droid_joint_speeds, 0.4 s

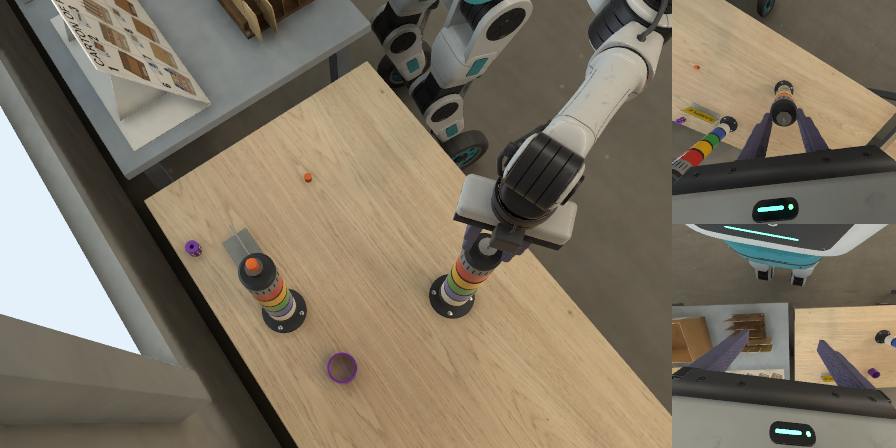R joints 128 4 -83 90 -51 98 -89, 300 53 483, 0 0 -100, 0 100 0, 128. L joints 116 80 -98 54 -97 107 -160, 368 689 349, 0 0 -100, -73 68 0, 46. Torso joints 388. Base. Camera 632 824 1132, -10 -31 -94, -91 41 -4

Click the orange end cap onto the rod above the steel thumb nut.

[0.01, 0.00, 0.01, -0.02, 0.01, 0.01, -0.01, 0.00, 0.47, -0.05, -0.13, 0.16, -0.01, 0.26, 0.46, 0.68, -0.007, 0.000, 0.000, 0.000]
